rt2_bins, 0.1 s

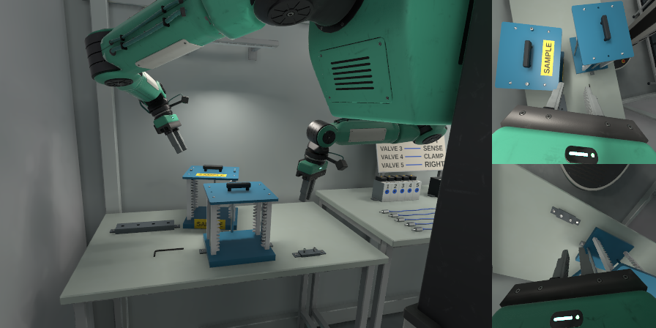R 418 -55 202, 15 8 -98, -47 88 0, 20. L 693 287 323, -22 -41 -88, -88 47 0, 40. Base. Camera -314 464 499, 90 -38 -22, -38 -92 3

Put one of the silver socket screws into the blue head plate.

0 127 128 110 124 133 141 208 128 128 128 128 128 128 161 128 128 128
